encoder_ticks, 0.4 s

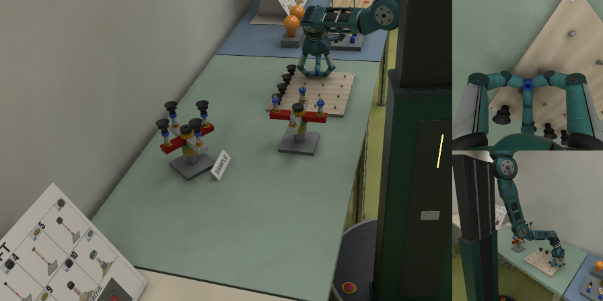R joints -53 11 70 -38 -64 -107, 363 275 14, 0 0 -100, -99 13 0, 16, tips 0 -17 136, 14 8 136, -13 8 136. Torso joints 813. Base. Camera -1213 316 877, 79 15 -59, 10 -99 -12
1443,2175,2844,1611,1315,826,16,0,-17,136,14,8,136,-13,8,136,813,0,0,2048

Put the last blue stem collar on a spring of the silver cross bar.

1425,2142,2984,1643,1232,744,1,0,-13,135,11,6,133,-10,5,133,813,0,0,2048
